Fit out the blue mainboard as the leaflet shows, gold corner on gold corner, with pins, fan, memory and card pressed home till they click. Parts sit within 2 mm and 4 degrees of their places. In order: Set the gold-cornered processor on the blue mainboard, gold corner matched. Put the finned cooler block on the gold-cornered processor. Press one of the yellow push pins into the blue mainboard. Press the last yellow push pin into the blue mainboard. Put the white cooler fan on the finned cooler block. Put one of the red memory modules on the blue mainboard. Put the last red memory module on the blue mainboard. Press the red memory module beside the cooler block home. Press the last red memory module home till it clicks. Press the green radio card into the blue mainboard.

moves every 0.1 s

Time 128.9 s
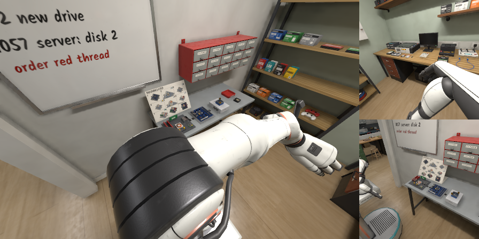C544 R639612321547576545571499429136t521485675i530648677m506649678r482650673l460647646e500534261

hold
Ri499500500m500497500
Ri497500500m500473498r500485502l500497502
Ri494500500m501437479r501441491l502469509
Ri493500499m502423446r502416458l509424494
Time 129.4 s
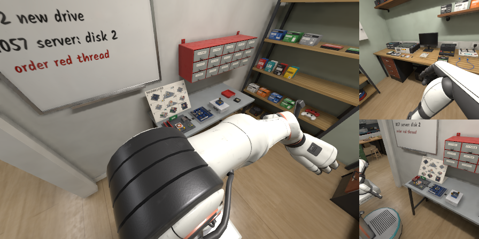C544 R639612321547576545570499429127t521485675i527648677m506618674r482628674l461639650e500534261

Rm503444439r503428424l511413455
Rm502476456r501466433l506444432
Rm501495483r501494464l502484451
Rm500498491l501501480
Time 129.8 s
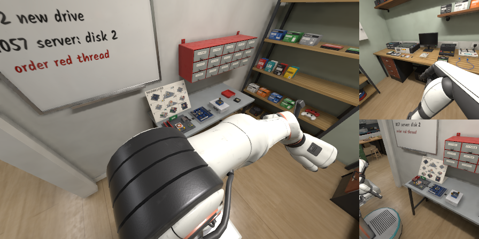C544 R639612321547576545570499429097t521484675i522643678m509562612r485557596l469554590e500534261

Rm500500493r501500498l501502494
R500497500r501500498
R499490500l500501496e500491500
R499482500e500482500
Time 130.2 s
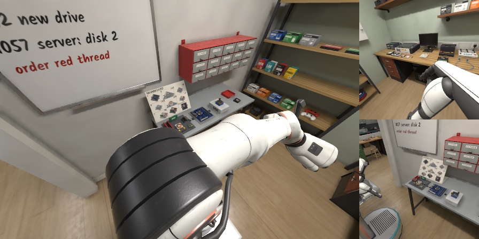C544 R639612321547575546570499429097t521484675i522643678m509562606r486557594l470556585e500535261

R500476501e500478500
R500475501e499479499
R499476500e499480499
R499479500e500480500
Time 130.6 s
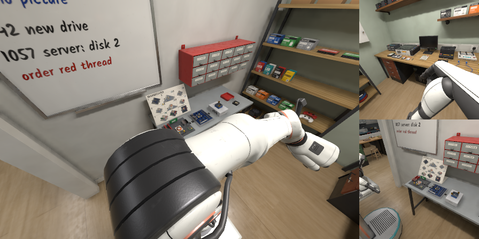C544 R639610321547576545570499429097t521484675i522643678m509562606r486557593l470556585e499535261

R500482501e501479501
R500488501e503480502
hold
hold
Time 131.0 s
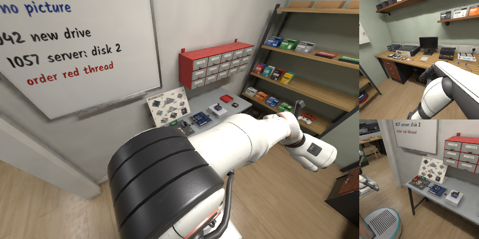C544 R639613321547576545571499429097t521484675i522643678m509562606r486557593l470556585e500534261

hold
hold
hold
B500498500
B501493500
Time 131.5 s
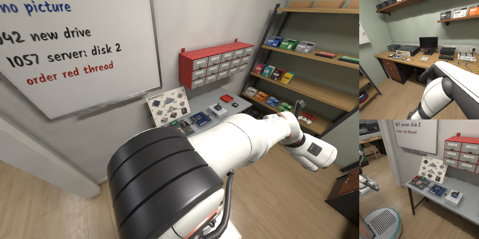C544 R639612321547576546570499429097t521484675i522643678m509562606r486557593l470556585e500534261

B501484500
B502474501
B503465501
B504457501
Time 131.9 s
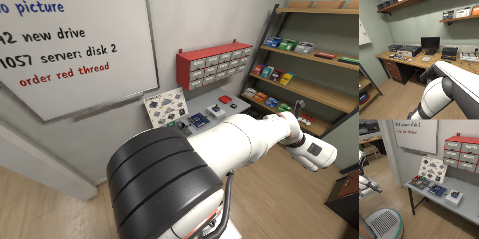C544 R639612321547575546571499429097t521484675i522643678m509562606r486557593l470556585e500534261

B504450501
B505444502
B505440502
B505435501
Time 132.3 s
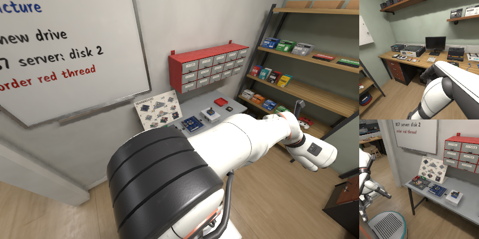C544 R639612321547575546571499429097t521484675i522643678m509562606r486557593l470556585e503534263

B506433501
B506431502
B506430502
B506431502
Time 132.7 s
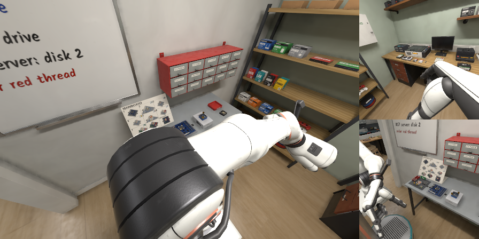C544 R639612321547575546570499429097t521484675i522643678m509562606r486557593l470556585e500534261

B505435502
B505438502
B505443501
B504449501
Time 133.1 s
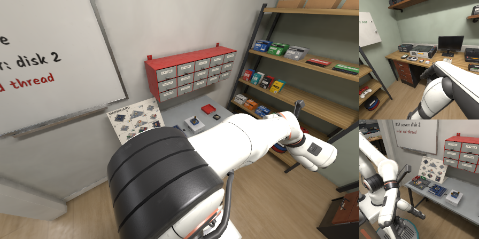C544 R639613321547576545571499429097t521484675i522643678m509562606r486557593l470556585e500534261

B504455501
B503462501
B503471501
B502480501
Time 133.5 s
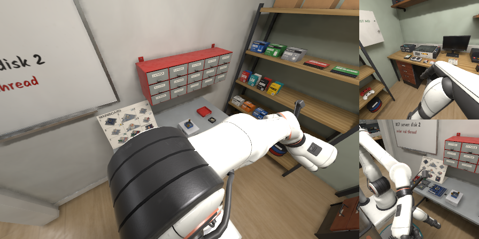C544 R639613321547576545570499429097t521484675i522643678m509562606r486557593l470556585e500534261

B501489500
hold
hold
hold
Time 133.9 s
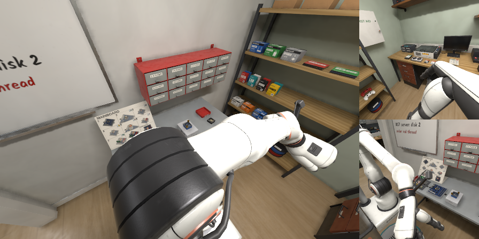C544 R639612321547576545571499429097t521484675i522643678m509562606r486557593l470556585e500534261

hold
hold
R501497511495494496500t500505501i499497500
R503493524490488491500t500510501i499491500
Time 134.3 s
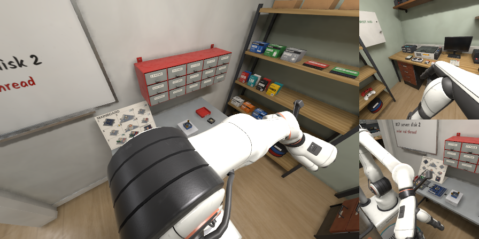C544 R639612322547576545571498430097t521484675i522643678m509562606r486557593l470556585e501534261

R502492537487482487500t500514501i500492500
R498492547485477485500t500513500i500494498
R491494556485473484500t500512500i500493499
R484496559486473485500t500513500i500489500
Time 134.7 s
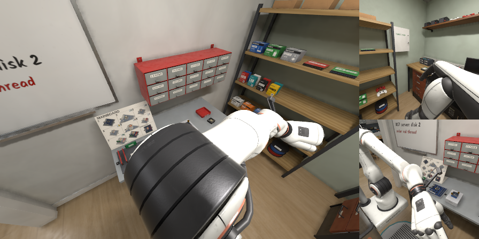C544 R640609339549576543585470457075t522501677i521632678m509562606r486557593l470556585e506533262

R477500558487473487500t500513500i500487500
R473503557488473488500t500512500i500488500
R468506555489473490500t500510499i500488495
R464508552490474491500t500509494i500488487
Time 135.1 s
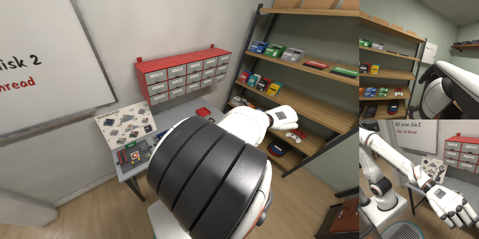C544 R628610367545577546585447506050t522517676i521614677m509562606r486557593l470556585e512532263

R460511548490474491500t500510487i502488480
R457514546490474492500t500508486i502489484
R454515542490475492500t500504491i502492491
R452517539490475493500t501505490i500496498
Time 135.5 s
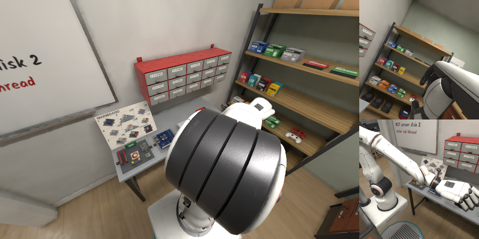C544 R613615385539579547570441540032t522528663i523600657m509562606r486557593l470556585e516531266

R450519535491475493500t501506493i500497500
R448521532491475493500t501504494
R446522528490475493500t501503498
R445523525490475493500t501502499
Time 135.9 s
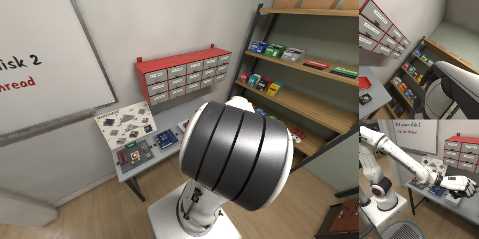C544 R588625401531583546539444573024t523534655i524596657m509562605r486557593l470556585e519530270

R444525521490475493500
R444525518491475493500t500503500
R443527514491474493500t500502500
R443527510491474493500
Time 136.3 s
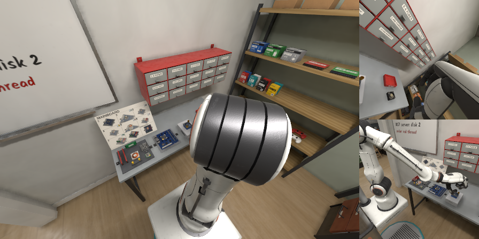C544 R564637408526586543502455589021t524536655i524596657m509562605r486557593l470556585e522530275

R442528507491474493500
R442528504491474492500
R442528501492473492500
R442528498492473493500
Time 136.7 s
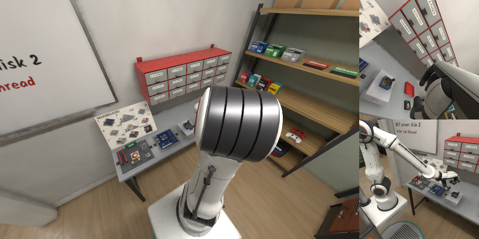C544 R543647410523589540468468589021t524537655i524596657m509562605r486557593l470556585e524531282

R442529494492472493500
R444528491493472493500
R443528488493471493500
R444527486494472494500
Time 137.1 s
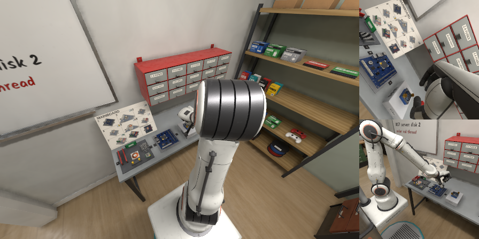C544 R518660407519590538431484571021t524537654i524596657m509562605r486557593l470556585e524532291

R445527482494471494500
R446525480494471495500
R446525477494471496500
R448524475494471497500
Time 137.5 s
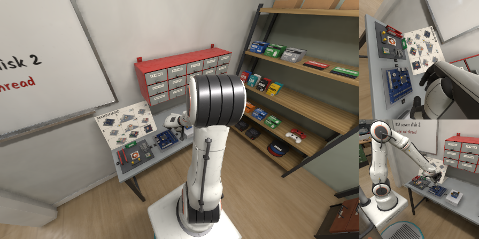C544 R491673398512592537405500532021t524537654i524596657m509562605r486557593l470556585e521534300

R449524472493470498500
R450522471493471499500
R450521467493470499500
R451519465493471500500
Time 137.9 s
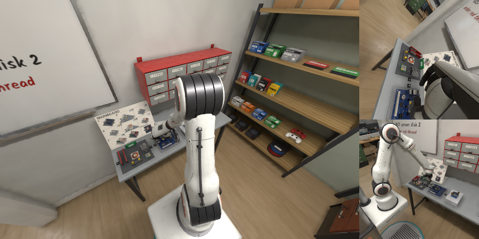C544 R469683385502595530401506487021t524537654i524596657m509562605r486557593l470556585e514538310

R452517465493472502500
R454516465492473504500
R462517472489479502500
R473519482486486499500
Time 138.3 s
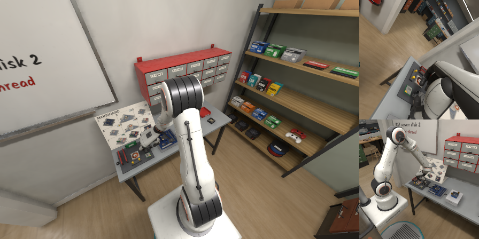C544 R449691370492598518413501451021t524537654i524596657m509562605r486557593l470556585e504545320

R485521492485493497500
R495520499486498495500
R499513501491500497500
hold
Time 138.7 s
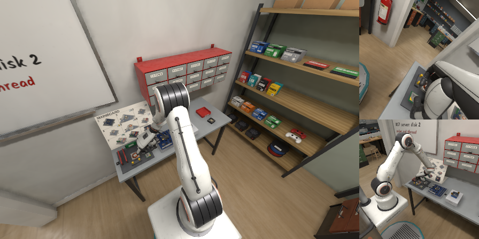C545 R446699367498600499416498446021t524537654i524596657m509562605r486557593l470556585e498555331

R501499499
R501499499500500500500
hold
hold
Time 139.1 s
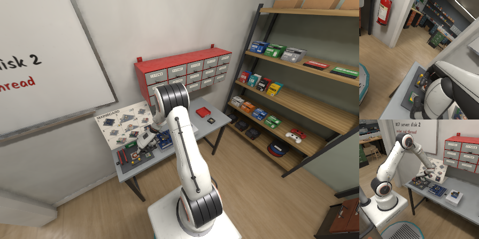C544 R446699367498600498416497446021t524537654i524596657m509562605r486557593l470556585e498555331

hold
hold
R501498499
hold
hold
R501499499
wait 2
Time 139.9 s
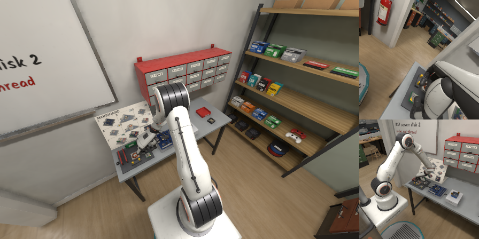C544 R446699367498600498416497446021t524537654i524596657m509562605r486557593l470556585e498555331

R497510503
R493521505501500500500
R491525505
R493520505
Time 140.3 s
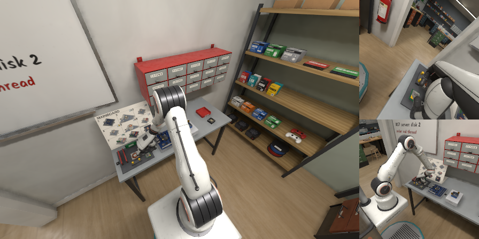C544 R443706369498600498416498446021t524537654i524596657m509562605r486557593l470556585e495560335

R497511502501500500500
hold
R500499499
hold
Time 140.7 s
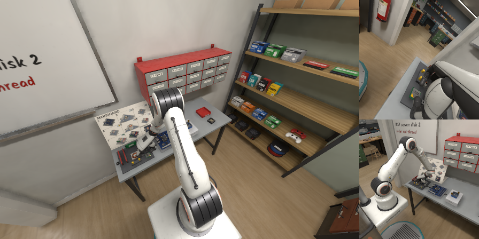C544 R442709370498600499416498446021t524537654i524596657m509562605r486557593l470556585e494562337

R501500500
R501504500
R501509500
R501511499
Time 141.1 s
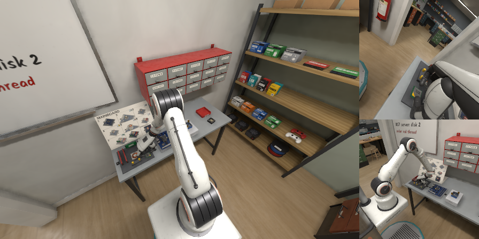C544 R442712370498600499416498446021t524537654i524596657m509562605r486557593l470556585e494564338

R501509500501500500500
R501506500
R501504500
hold
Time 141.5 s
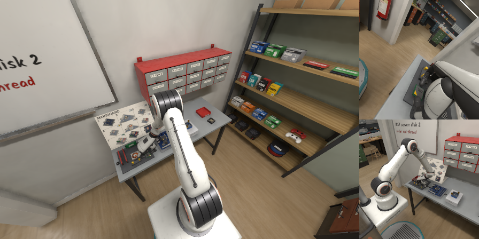C544 R442715370498600500416498446021t524537654i524596657m509562605r486557593l470556585e493566339

R500500499
R500500499
hold
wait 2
Rt501504500i501494499
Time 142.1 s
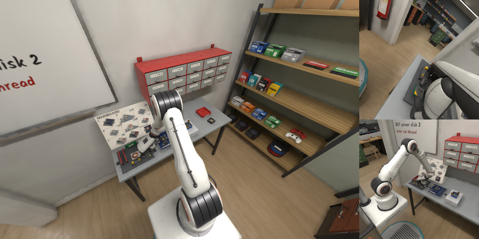C544 R442715370498600500416498446021t524537654i524596657m509562605r486557593l470556585e493566339

hold
Ri501495500
Rt500503500i500495500
Ri500495500
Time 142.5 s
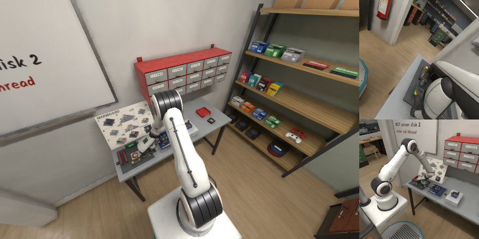C544 R442715370498600500416498446015t525540655i525591657m509562605r486557593l470556585e493566339

Rt500502500i501495500
Rt500499499i500499499
Rt500502499i501497498m500500498r500500498l501500498
Rt500504498i500495497m500500495r500500496l501500496
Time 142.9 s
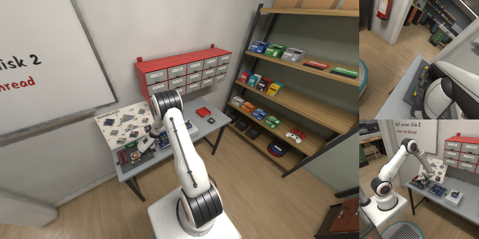C544 R442715370498600500416498446013t524541655i525589657m509562605r486557593l470556585e493566339

Rt501505498i501495498r500500496
Rt501507498i501494498m500500495r500500496l501501496
Rm500500496r500500496l501501496
Rm500500496r500501496
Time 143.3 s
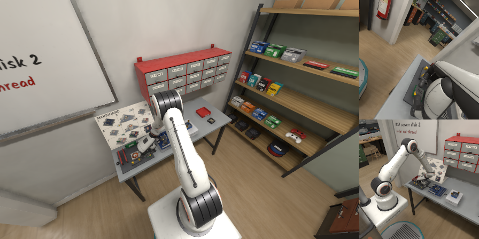C544 R442715370498600500416498446013t525541655i525589657m509562598r486557588l470556579e493566339

Rm500500496r500501496l500501497
Rm500500496r499501496l500501497
R501490500m500500496r499501496l500501497
R502475501m500500496l500501497
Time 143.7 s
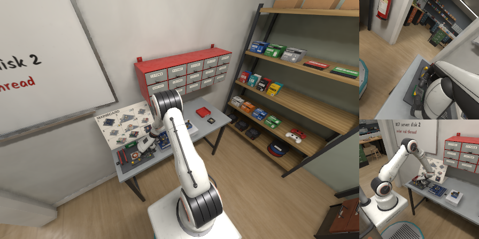C545 R442714370498600500416498446013t525541655i525589657m509562593r486557583l470558575e493565338

R504469505500503500500i501493497m500501496r500502498l500501497
R508476511500508500500
R510486515499513500500m500502498r500502498l500501499
R510492515499517500500
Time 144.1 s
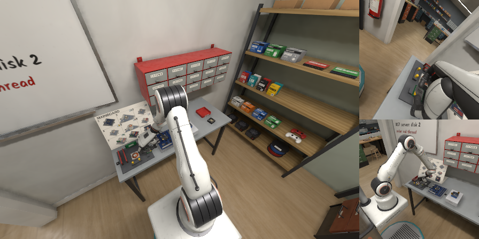C544 R445704374498600500410498456014t525541655i525589657m509563589r486559580l469559572e498559335

R509496514500519500500r499502499
R510498514500519500500
R511498516500518500500
R512498518501518500500
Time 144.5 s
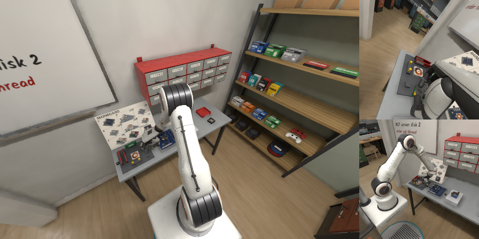C544 R448703380498600499402498479014t525541655i525589657m509564589r485561580l469560572e502556334

R512499518501519500500
R512499517501519500500
R512499518501518500500
R511499518501518500500
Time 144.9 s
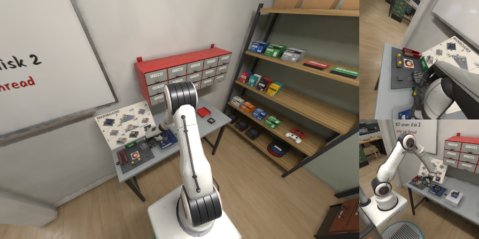C544 R454703389498600500401498511014t525541655i525589657m509564589r485561580l469560572e505555333

R511499518501519500500
R511499517500519500500
R512499517500518500500
R512499518501518500500
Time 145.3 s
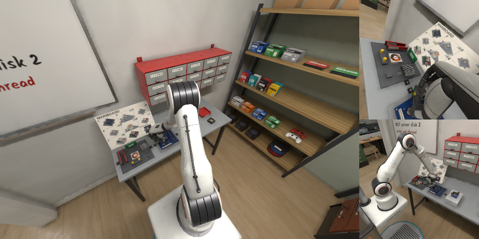C544 R458703397498600500408498538014t525541655i525589657m509564589r485561580l469560572e507554333

R511498518501518500500
R511498517501519500500
R511499517501519499500
R510500515501518499500
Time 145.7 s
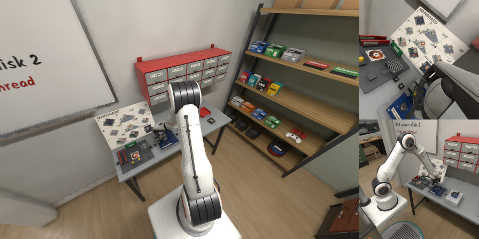C544 R463703406498600501422498563014t525541655i525589657m509564589r485561580l469560572e508553332

R508500514501518500500
R508500513501518500500
R508503513501516499500
R508508514500512499500
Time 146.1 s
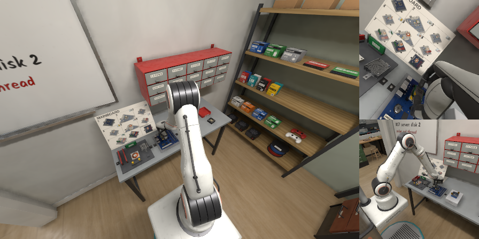C544 R466704411498600501439498580014t525541655i525589657m509564589r485561580l469560572e506554332

R507515511500506499500
R504521506501502500500
R501518502
R500509500
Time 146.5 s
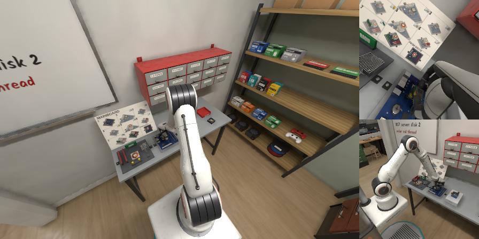C545 R468712415498600501446498584014t525541655i525589657m509564589r485561580l469560572e505560338

hold
hold
hold
hold
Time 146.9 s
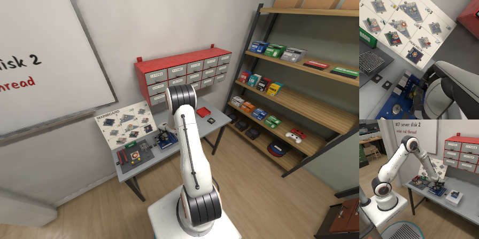C544 R468713415498600502446498584014t525541655i525589657m509564589r485561580l469560572e505560338

R499501500500500499500
R499503500499500499500
R499504500
R500502500
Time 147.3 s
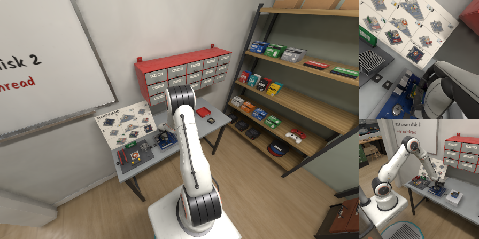C545 R468714415499600501446499584014t525541655i525589657m509564589r485561580l469560572e504561339

R500501499
R500501499
R500501499500499500500
hold
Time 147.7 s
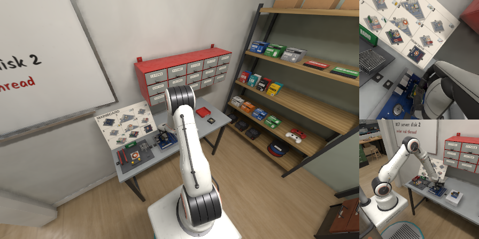C545 R468715415499600501446499584014t525541655i525589657m509564589r485561580l469560572e504562339

hold
hold
Rt500503499i500497499
Rt501500500i500499500
Rt500499500i500501500
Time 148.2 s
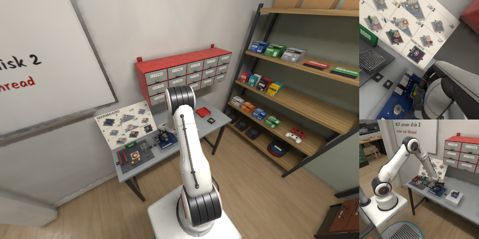C544 R468715415499600501446499584014t525541655i525589657m509564589r485561580l469560572e504562339

Rt500498500i500502500
Rt499497500i500503500
Rt499499500i499504500m500498506r500497504l501497503
Rm500497510r501496505l500498504
